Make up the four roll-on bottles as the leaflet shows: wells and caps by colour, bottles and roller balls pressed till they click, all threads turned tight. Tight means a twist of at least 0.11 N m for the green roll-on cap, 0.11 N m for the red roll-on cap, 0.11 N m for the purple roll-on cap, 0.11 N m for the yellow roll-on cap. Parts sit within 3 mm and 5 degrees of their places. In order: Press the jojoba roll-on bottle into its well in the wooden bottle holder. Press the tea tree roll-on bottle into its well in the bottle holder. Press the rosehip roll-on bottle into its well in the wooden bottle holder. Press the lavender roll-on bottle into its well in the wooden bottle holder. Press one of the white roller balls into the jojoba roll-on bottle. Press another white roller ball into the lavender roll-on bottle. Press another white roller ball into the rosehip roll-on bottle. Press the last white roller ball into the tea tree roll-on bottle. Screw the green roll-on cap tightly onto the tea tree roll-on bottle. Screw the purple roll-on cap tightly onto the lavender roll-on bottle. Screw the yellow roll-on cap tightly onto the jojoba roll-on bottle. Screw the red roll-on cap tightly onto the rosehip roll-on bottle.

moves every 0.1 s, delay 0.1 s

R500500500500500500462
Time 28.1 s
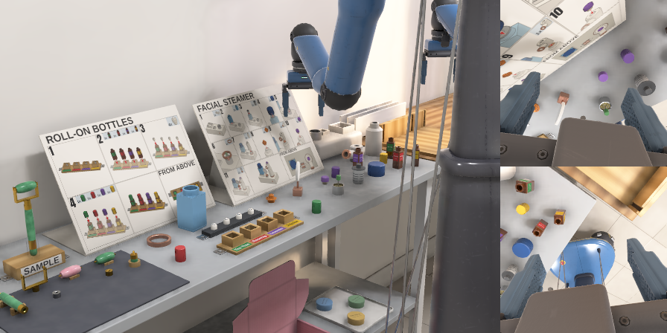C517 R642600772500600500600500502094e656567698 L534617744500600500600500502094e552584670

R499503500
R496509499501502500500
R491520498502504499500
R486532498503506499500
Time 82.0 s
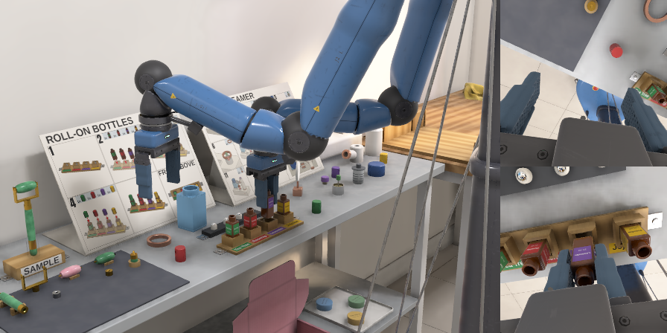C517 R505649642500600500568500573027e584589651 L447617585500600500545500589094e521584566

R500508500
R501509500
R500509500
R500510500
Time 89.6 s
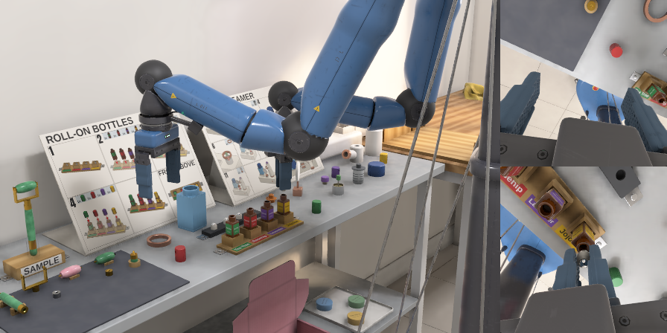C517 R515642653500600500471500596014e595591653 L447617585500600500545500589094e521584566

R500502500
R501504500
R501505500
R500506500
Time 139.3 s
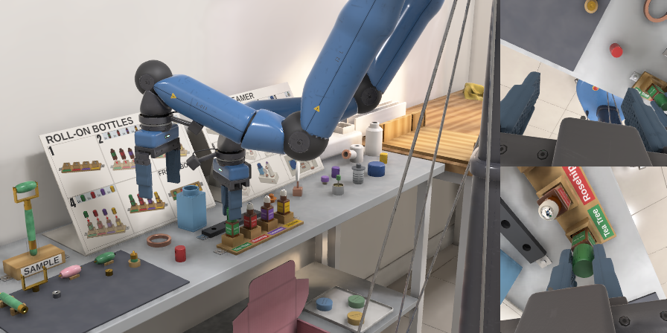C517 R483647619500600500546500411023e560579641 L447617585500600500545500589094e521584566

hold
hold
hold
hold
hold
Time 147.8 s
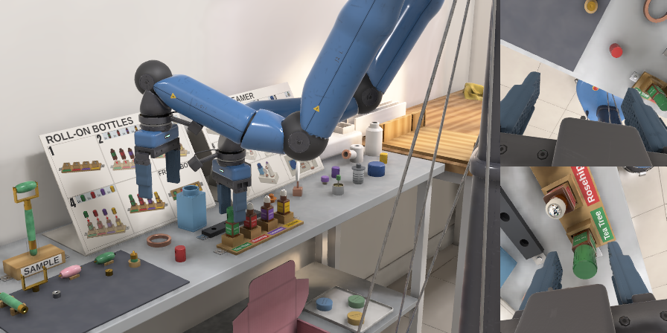C517 R484647620500600500555500417054e560579641 L447617586500600500545500589094e521584566

R500495500
R500488500
R501483501
R503481503500499500500
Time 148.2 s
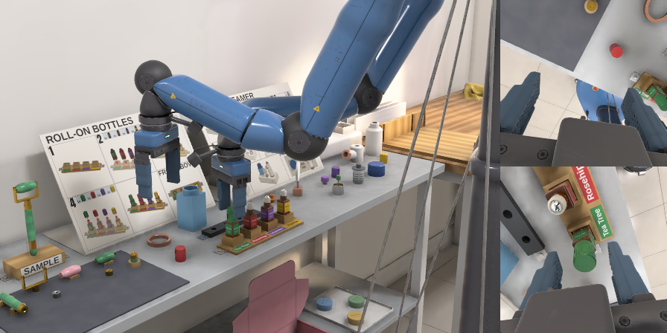C517 R484643620500600500555500417054e561579641 L447617585500600500545500589094e521584566

R508483511500496500500
R515489522500492500500
R523493535500487500500
R529493545500483499500
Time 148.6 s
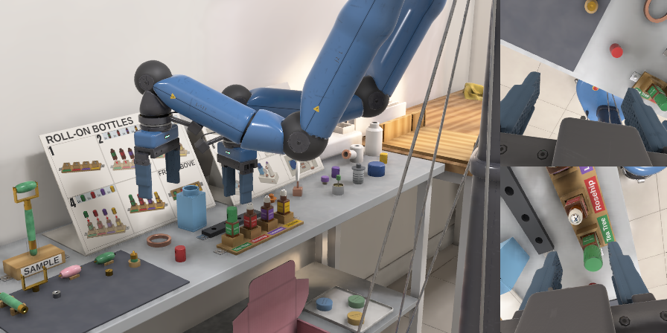C517 R490637629500600499565500424054e568583646 L447617585500600500545500589094e521584566

R533494550501481499500
R534495551501480500500
R534495551500479500500
R533496551500478500500
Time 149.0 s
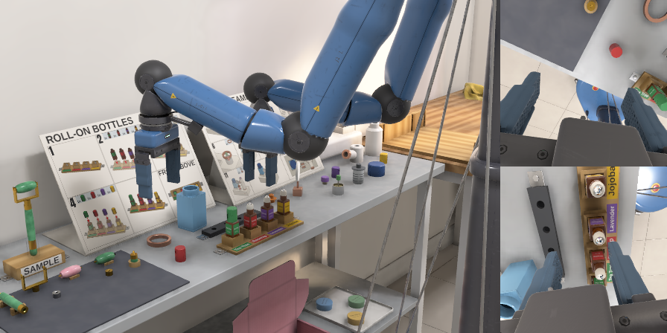C517 R504634651500600499584500446054e583589653 L447617586500600500545500589094e521584566

R533497551501476499500
R533497552501473499500
R532498552501468500500
R530501551501462500500
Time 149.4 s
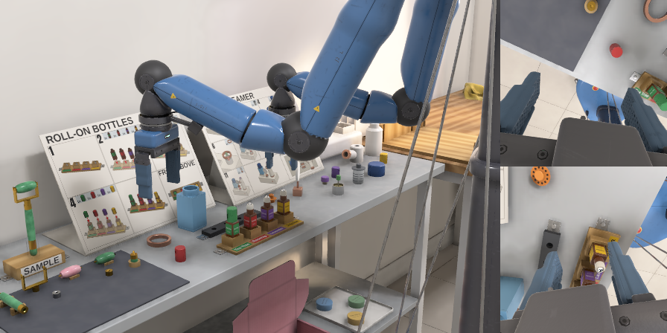C517 R518633673500600499599500485054e595591656 L447617585500600500545500589094e521584566

R529502549501458500500
R528501548500458500500
R528501548501459500500
R530502551501461499500
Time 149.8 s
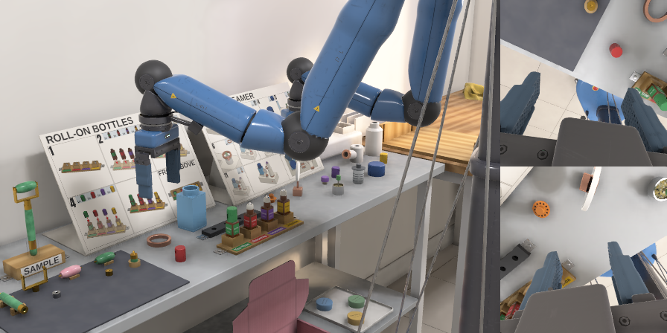C517 R531633694499600499589501545054e600591656 L447617585500600500545500589094e521584566

R531503553501464499500
R531506553501466500500
R531512552501468500500
R530517552501469499500
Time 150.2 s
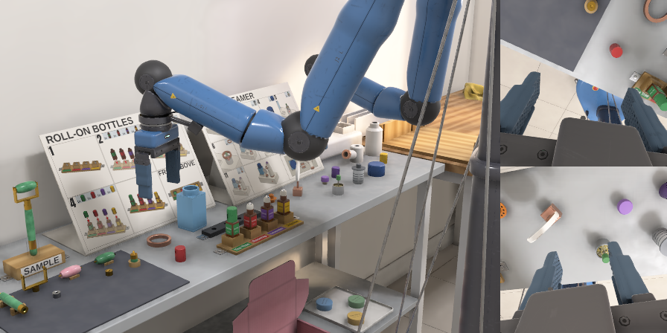C517 R545636717499600499555501583054e599591660 L447617585500600500545500589094e521584566

R528522550501470499500
R527527547501471500500
R524530542501474500500
R519529534501480500500
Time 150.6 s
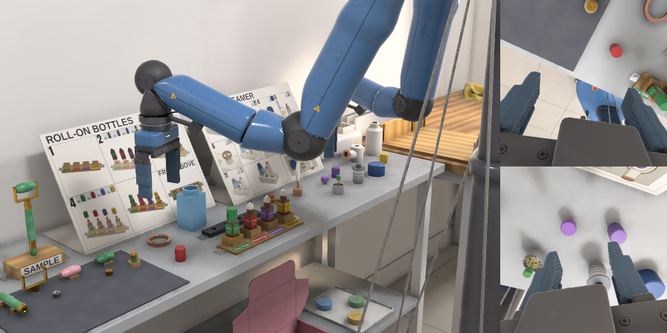C517 R556648736500600499515501599054e597590668 L447617585500600500545500589094e521584566

R513525524501486500500
R507519513501492499500
R503511506501496499500
R501505502
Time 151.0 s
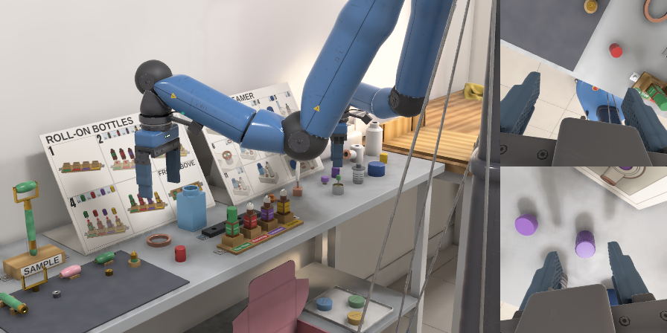C517 R560656743500600499501501600054e595589672 L447617586500600500545500589094e521584566

hold
hold
hold
R500502500
R499504500
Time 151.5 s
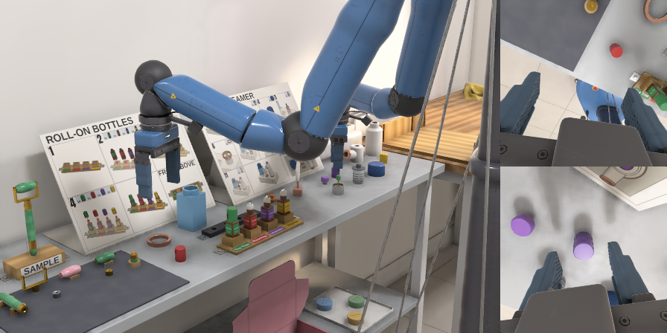C517 R560656743500600500501500600054e595589672 L447617585500600500545500589094e521584566

R499505500
R499505500
R499505500
R499505500
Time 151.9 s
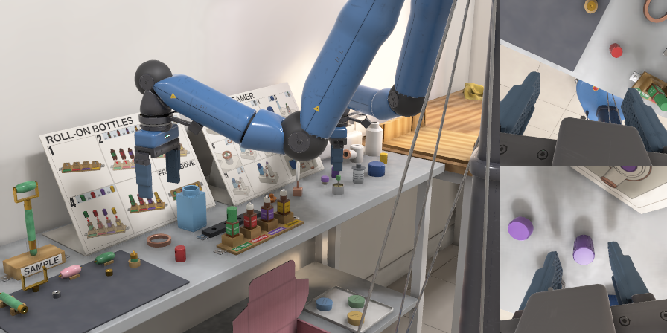C517 R560659743500600500501500600054e595589673 L447617585500600500545500589094e521584566

R499505500
R499505500
R500505500
R500506500
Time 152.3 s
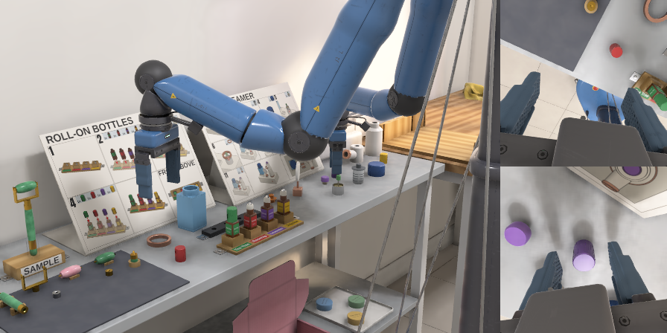C517 R559661743500600500501500600054e595589673 L447617585500600500545500589094e521584566

R500506500
R500504500
R500502499
hold
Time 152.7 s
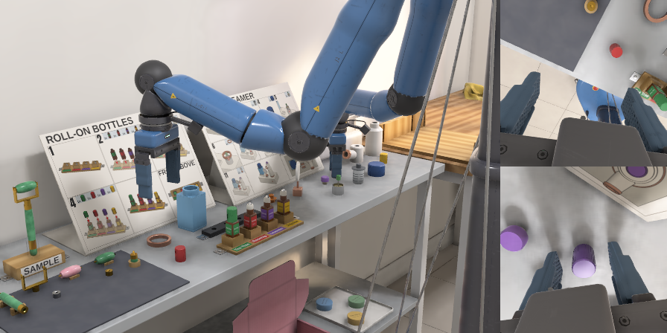C517 R559663743500600500501500600054e595589674 L447617585500600500545500589094e521584566

hold
R500500500500500501460
R500500500500500501460
R501500500500500500460
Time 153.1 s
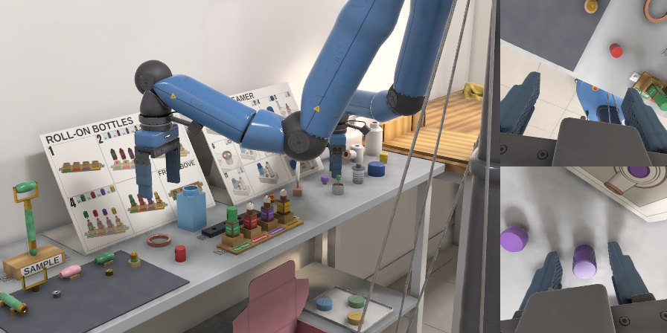C517 R559664743500600500501500600054e595589673 L447617585500600500545500589094e521584566

hold
R500499500500500500460
R500499500500500500463
R500500500
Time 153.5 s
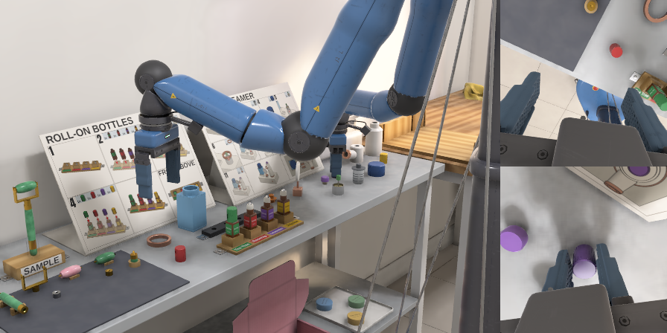C517 R559663743500600500501500600023e595589673 L447617585500600500545500589094e521584566

hold
hold
R500495500
R500488500
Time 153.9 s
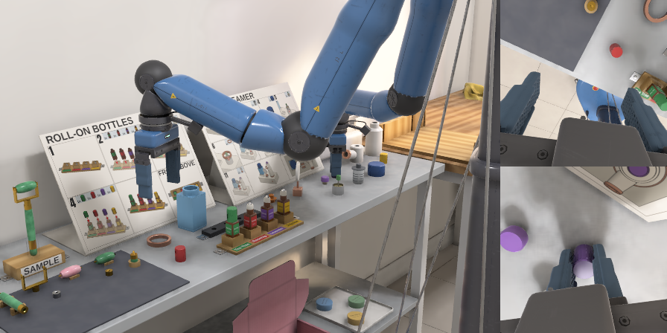C517 R559663743500600500501500600023e595589673 L447617585500600500545500589094e521584566

R499482497500498500500
R497478494501495500500
R492473485501488500500
R486468473501478501500
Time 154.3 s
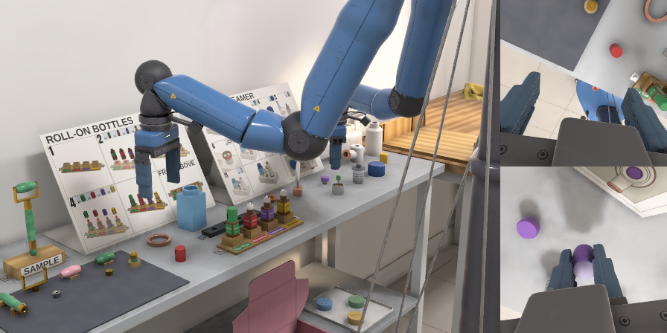C517 R558653740500600501491499600023e596590669 L447617586500600500545500589094e521584566

R481466464501470501500
R478467459501465501500
R476470455501462501500
R475474453501459500500
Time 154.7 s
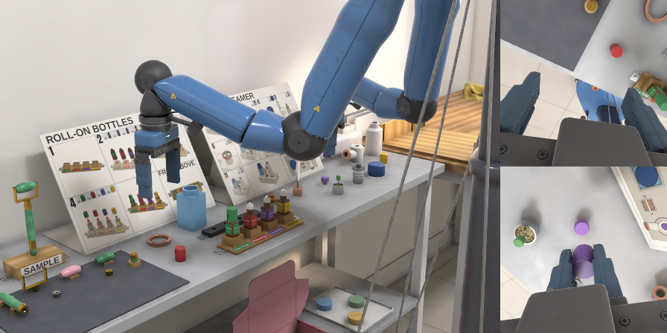C517 R548639723497600503444496583023e600591660 L447617585500600500545500589094e521584566

R474480451501457500500
R473484450501456500500
R472486449501455500500
R472488448500453499500
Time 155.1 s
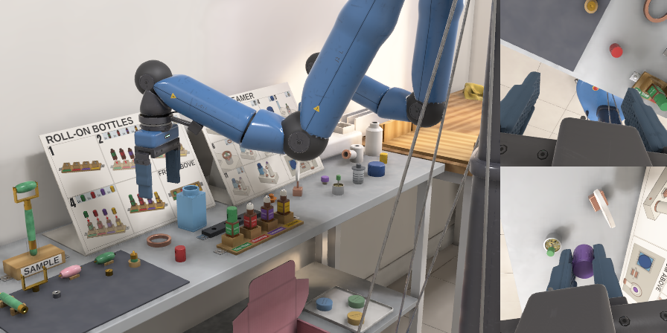C517 R537631701496600504405495532023e603591655 L447617585500600500545500589094e521584566

R472489448500453499500
R471489448500454500500
R471490448500454499500
R471492448500454499500
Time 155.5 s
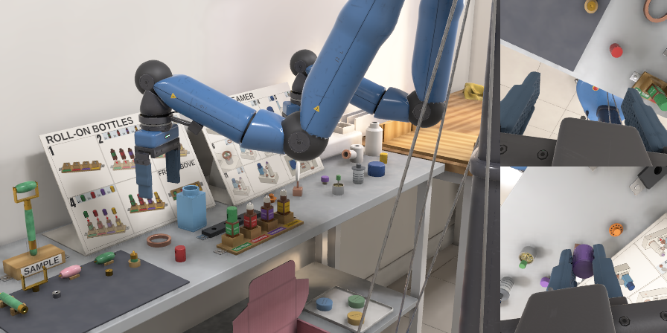C517 R525626679496600502407497463023e600591655 L447617585500600500545500589094e521584566

R471497448500455499500
R471502448500456499500
R472508449500458498500
R473515451500460498500
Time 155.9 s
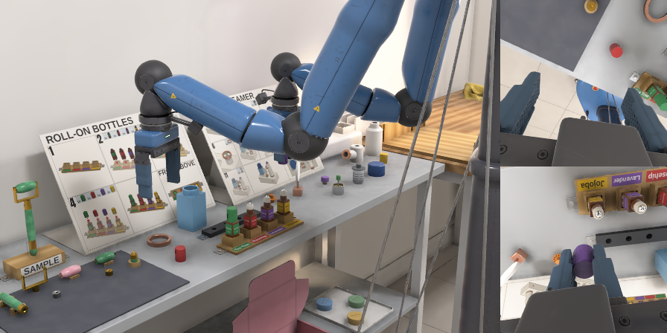C517 R513627657498600501449500414023e590590654 L447617585500600500545500589094e521584566

R477520459499467499500
R483522470499476499500
R490519482499486499500
R496514491500493500500
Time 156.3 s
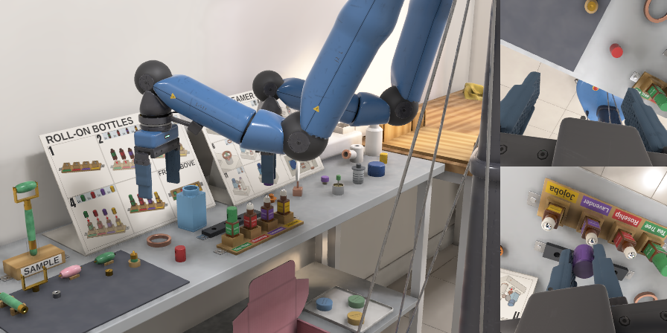C517 R505635643500600500484500401023e583589651 L447617585500600500545500589094e521584566

R499508497
hold
R500501500
hold
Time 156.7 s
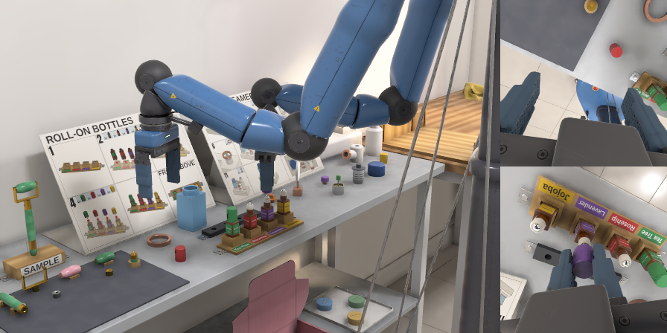C517 R505638642500600500487500401023e584589651 L447617586500600500545500589094e521584566

hold
R500501500
R500504500
R500507500
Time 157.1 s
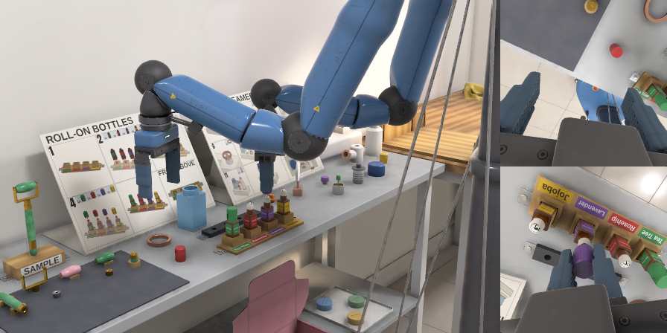C517 R505639642500600500487500401023e584589651 L447617585500600500545500589094e521584566

R500510500
R500511500
R500511500
R500510500
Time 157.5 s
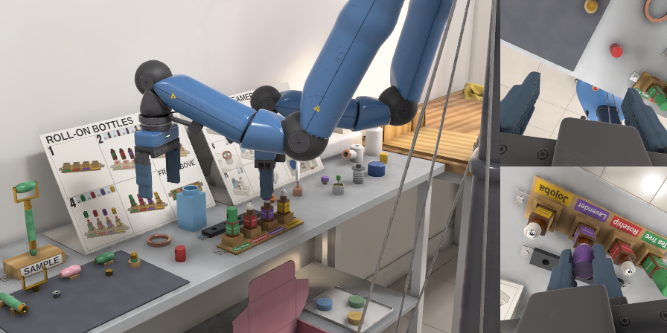C517 R505643642500600500487500401023e584589651 L447617585500600500545500589094e521584566

R500508500
R500505500499516500500
R500505500499539500500
R500503500500552500500
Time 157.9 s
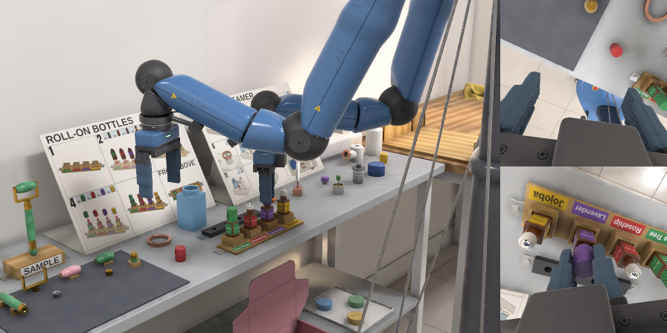C517 R505646642500600500460500408023e584589651 L447617585500600500545500589094e521584566

R499501500500555500500
R499501500500555500500
R499501501500555500500
R500501501500555500500
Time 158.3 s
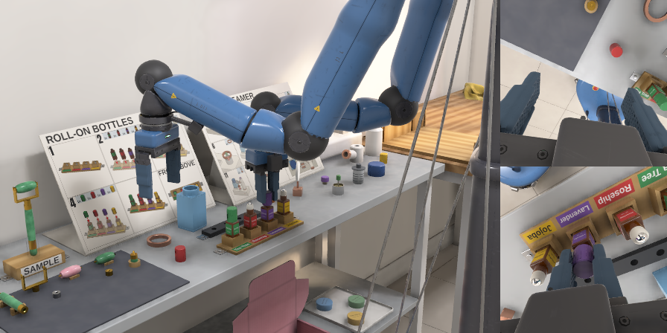C517 R505646642500600500406500467023e584589651 L447617585500600500545500589094e521584566

R500501501500555500500
R500501501500555500500
R500501501500556500500
R500501501500556500500
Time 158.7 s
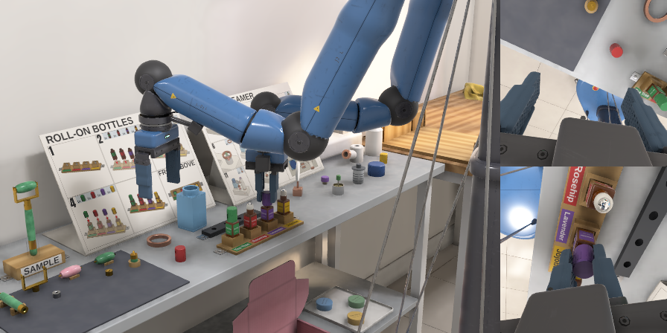C517 R505646642500600500412500548023e584589651 L447617585500600500545500589094e521584566

R500501501500555500500
R500501500500555500500
R500501500500555500500
R500501500500555500500
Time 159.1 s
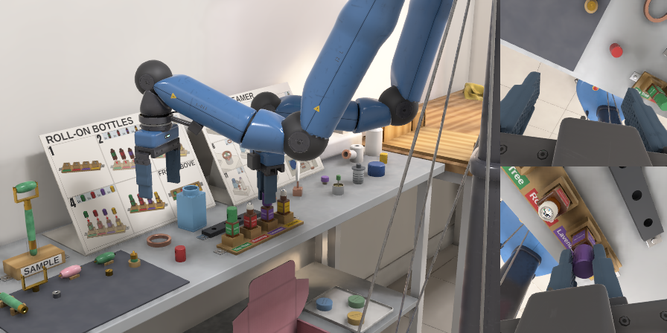C517 R505646642500600500476500597023e584589651 L447617585500600500545500589094e521584566

R500501500500555500500
R500501500500556500500
R500501500500556500500
R500501500500555500500
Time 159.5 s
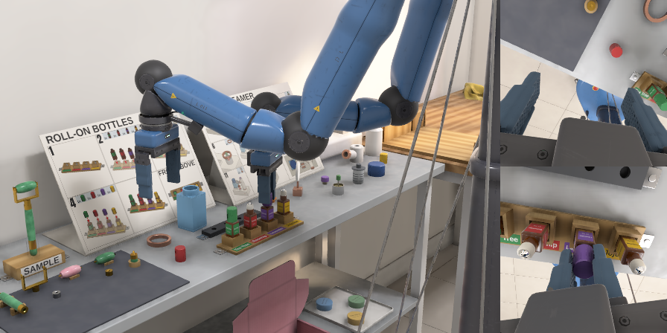C517 R505646642500600500556500583023e584589651 L447617585500600500545500589094e521584566

R500501500500555500500
R500501500500555500500
R500501500500555500500
R500501500500555500500
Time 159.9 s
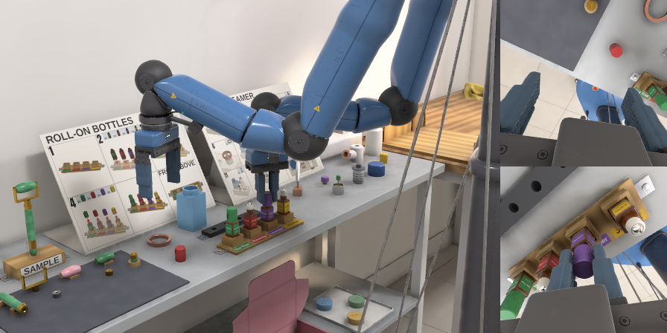C517 R505646642500600500599500515023e584589651 L447617585500600500545500589094e521584566

R500501500500555500500
R500501499500555500500
R500501499500555500500
R500501500500551500500
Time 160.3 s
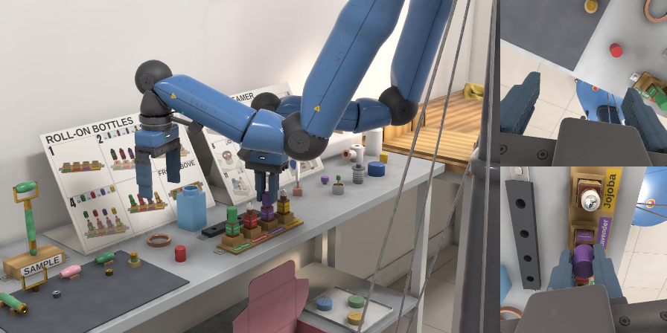C517 R505646642500600500578500437023e584589651 L447617586500600500545500589094e521584566

R499501500500544500500
R499501500500534500500
R499501500500523501500
R499501500500513501500
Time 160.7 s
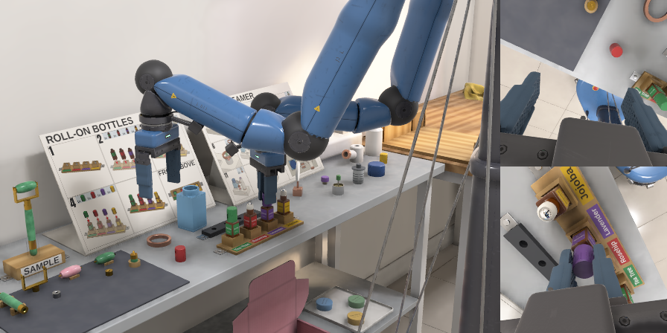C517 R505646642500600500536500407023e584589651 L447617585500600500545500589094e521584566

R499501500500505500500
hold
hold
R500500500500500500500
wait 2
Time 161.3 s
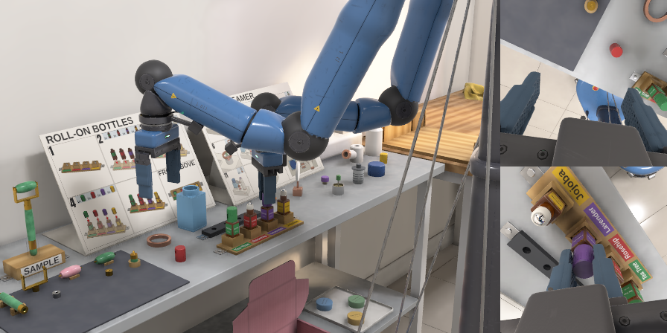C517 R505646642500600500531500405023e584589651 L447617585500600500545500589094e521584566

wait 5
R500500500500500500510
hold
hold
hold
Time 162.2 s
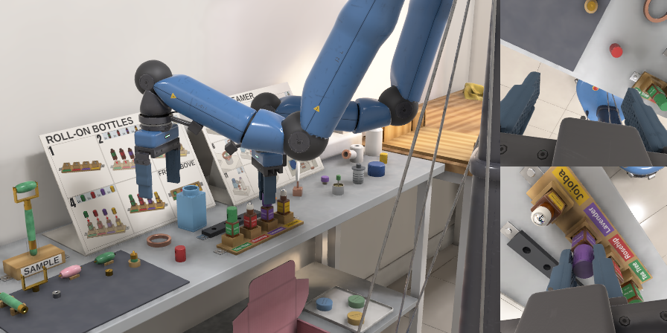C517 R505646642500600500531500405033e584589651 L447617585500600500545500589094e521584566

R500499500500498500500
R500499500500481500500
R500499500500459500500
R500500500500447500500
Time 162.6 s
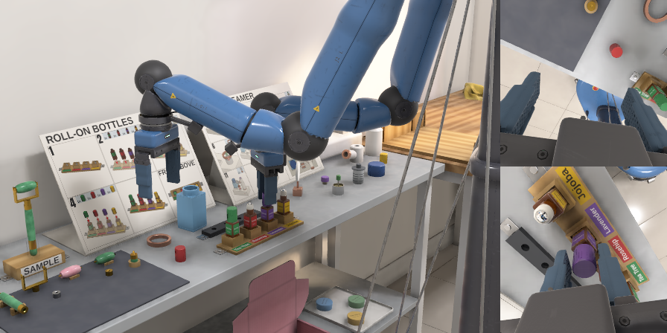C517 R505646642500600500550500413033e584589651 L447617585500600500545500589094e521584566

R500500500500445500500
R500500500500445500500
R500500500499445500500
R500500500499444500500
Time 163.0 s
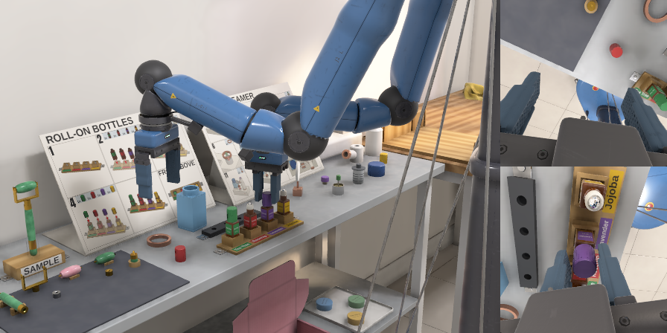C517 R505646642500600500598500478033e584589651 L447617585500600500545500589094e521584566

R500500500500445500500
R500499500500445500500
R500499500500445500500
R500500500500444500500
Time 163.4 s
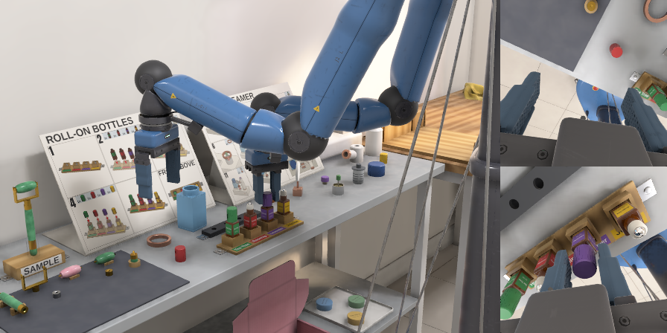C517 R505646642500600500582500558033e584589651 L447617585500600500545500589094e521584566

R500500500500444500500
R500500500500445500500
R500500500500445500500
R501500500500445500500
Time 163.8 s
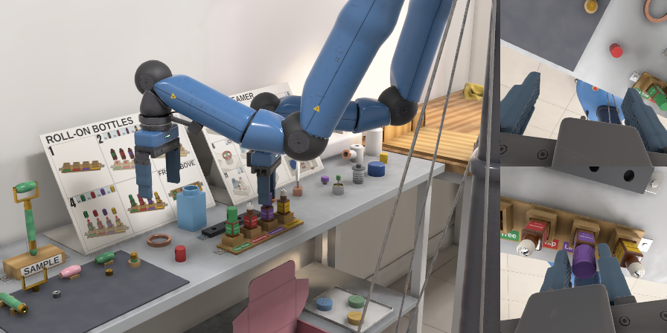C517 R504646642500600500512500599033e584589651 L447617585500600500545500589094e521584566

R501499499500445500500
R500499499500444500500
R500500500500444500500
R500500501500445500500
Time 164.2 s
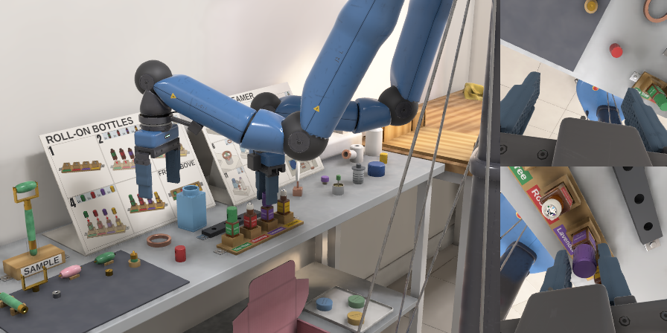C517 R505646642500600500434500575033e584589651 L447617585500600500545500589094e521584566

R500500500500445500500
R500500500500445500500
R500500500500445500500
R500499500500445500500
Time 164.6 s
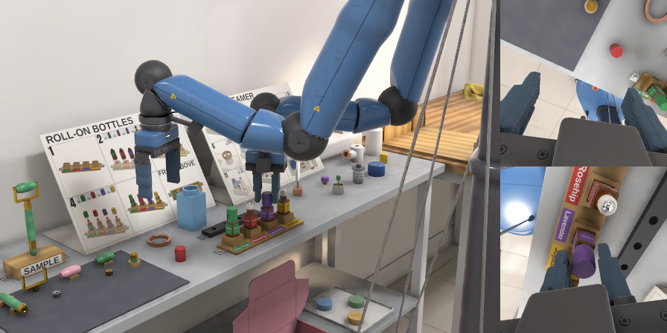C517 R504646642500600500400500501033e584589651 L447617585500600500545500589094e521584566

R500499500500444500500
R500500500500444500500
R501500500500445500500
R501500500500445500500
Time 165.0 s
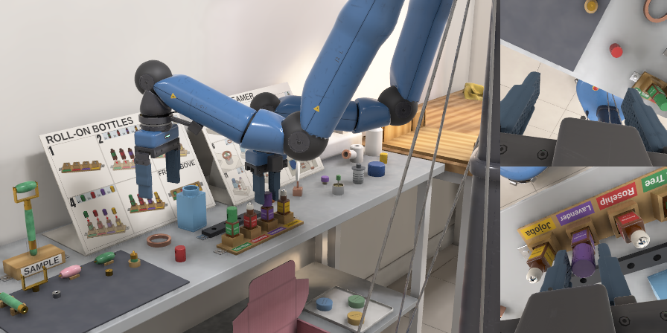C517 R504646642500600500432500426033e584589651 L447617585500600500545500589094e521584566

R500500500500446500500
R500500500499463500500
hold
R500499500500498500500
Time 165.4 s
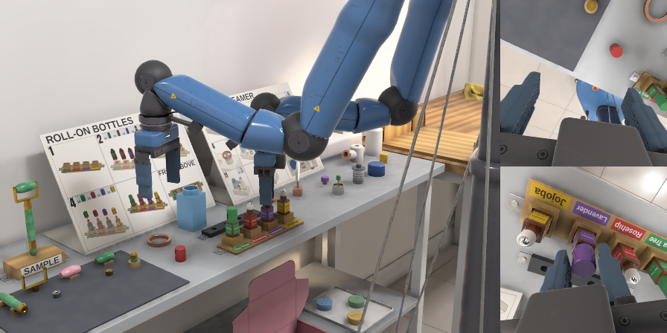C517 R505646642500600500489500401033e584589651 L447617585500600500545500589094e521584566

hold
hold
hold
R500500500500500500467
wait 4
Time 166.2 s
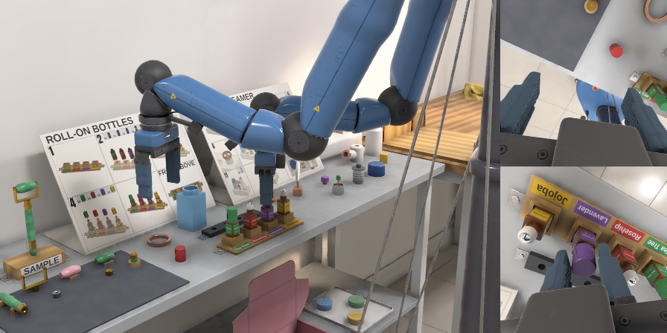C517 R504646642500600500490500401033e584589651 L447617585500600500545500589094e521584566

hold
hold
hold
R501500500500508500500
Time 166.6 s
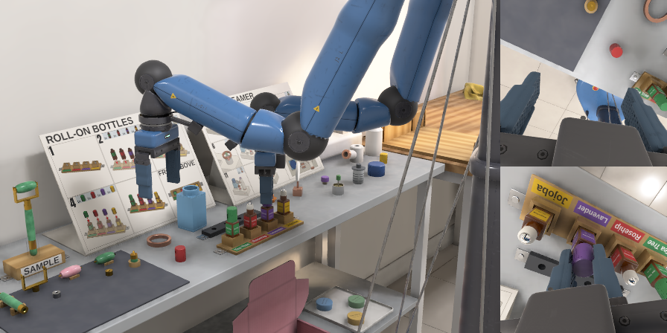C517 R504646642500600500490500401023e584589651 L447617585500600500545500589094e521584566

R501500500500530501500
R501500500500548500500
R501500500500554500500
R501500500500555500500
